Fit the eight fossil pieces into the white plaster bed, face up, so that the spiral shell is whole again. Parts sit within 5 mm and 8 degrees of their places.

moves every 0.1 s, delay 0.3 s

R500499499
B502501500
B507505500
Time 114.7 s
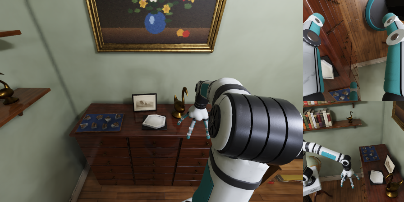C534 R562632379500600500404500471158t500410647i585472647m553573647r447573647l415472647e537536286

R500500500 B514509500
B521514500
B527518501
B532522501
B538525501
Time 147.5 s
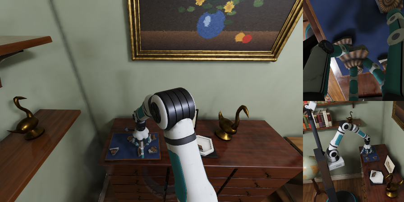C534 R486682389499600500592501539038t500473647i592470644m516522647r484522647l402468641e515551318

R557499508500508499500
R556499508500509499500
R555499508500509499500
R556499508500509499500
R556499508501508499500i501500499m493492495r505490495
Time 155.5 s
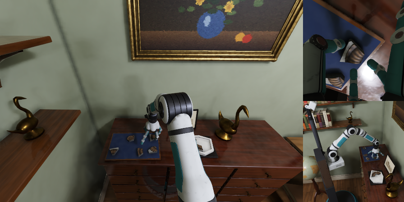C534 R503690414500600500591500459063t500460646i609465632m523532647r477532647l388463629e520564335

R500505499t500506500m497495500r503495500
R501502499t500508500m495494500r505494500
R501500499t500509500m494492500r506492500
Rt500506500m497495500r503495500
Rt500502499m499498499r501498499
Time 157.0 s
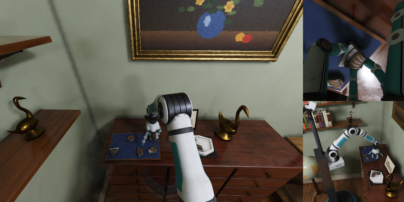C534 R503690414500600500592500460045t500470646i601467639m518525646r482524646l397466637e520565336

R546492487500475500500i499500500r507493497l507502504
R552497485500471500500
R553499484499470500500l505502502
R553499484500470499500i496501502
R553499484500470499500i494502503
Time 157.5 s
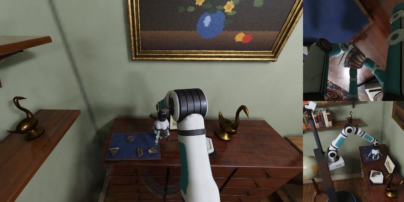C534 R521682409500600501600500495045t500470646i599468640m518525646r482525646l407469643e527557329

R552499484500470500500
R552499484500470500500i495502503
R553499484500470499500i495502503
R552499484500470499500
R552499484500470499500
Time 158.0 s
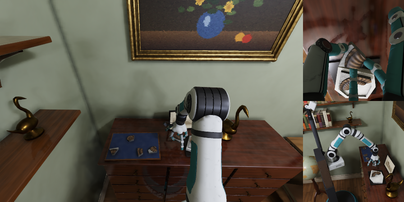C534 R550682400499600500586501550045t500470646i594469643m518525646r482525647l411471645e539552324

R552499484500470499500
R551501484499470499500
R546504486499473499500
R539507488500477499500
R528507491500484500500
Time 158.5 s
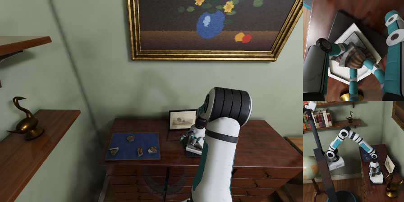C534 R579682391499600500545500589045t500470646i589471645m518525646r482525647l411471645e550551319

R516504494500491500500
R507501497500496499500
hold
hold
hold
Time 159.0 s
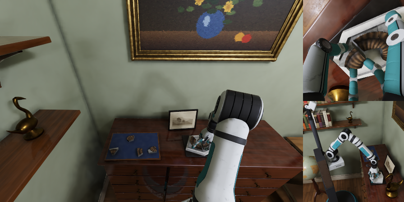C534 R595685386499600500514500599045t500470646i589471645m518525646r482525647l411471645e559554319

hold
hold
R499499498
R498499498
hold
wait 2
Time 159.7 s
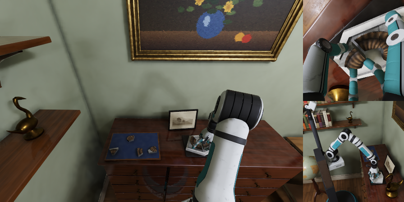C534 R595685386500600500514500599045t500470646i589471645m518525646r482525647l411471645e559554320

R500500498500498500500
R500502499500497500500
R500505499
R499508499
R499509498
